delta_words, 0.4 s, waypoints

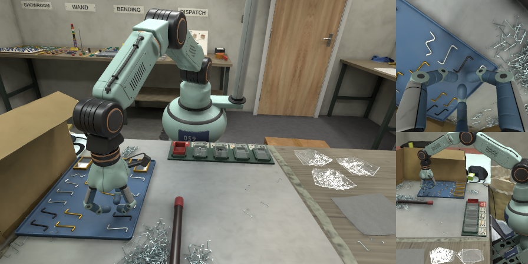R -191 449 443, 0 100 1, 5 1 -100, 18, tips 0 -17 133, 15 8 132, -15 8 132. Base. Camera 488, 2 45 89, 100 -4 0

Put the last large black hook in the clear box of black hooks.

R right 6 down 35 away 3 ccw 1 close 1t500500500i501500501m499500501
